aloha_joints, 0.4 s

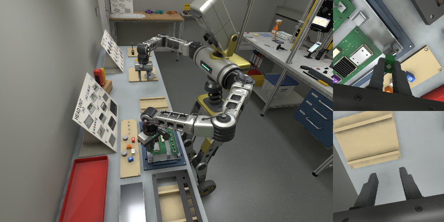R joints 81 68 -76 118 -90 97 -30, 380 -290 1034, 0 0 -100, 98 -19 0, 40. L joints 87 42 -98 88 88 -80 -18, 496 216 950, 0 0 -100, 90 44 0, 15. Torso joints 472. Base. Camera 653 736 1645, -31 -70 -64, -93 37 5
[1.517, 0.730, -1.710, 1.529, 1.536, -1.395, -0.307, 0.14, 1.417, 1.192, -1.332, 2.051, -1.575, 1.685, -0.524, 0.36, 0.472, 0.000, 0.000, 0.000]

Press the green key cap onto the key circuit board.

[1.560, 0.835, -1.736, 1.809, 1.518, -1.406, -0.439, 0.00, 1.412, 1.191, -1.319, 2.051, -1.572, 1.694, -0.524, 0.36, 0.468, 0.000, 0.000, 0.000]
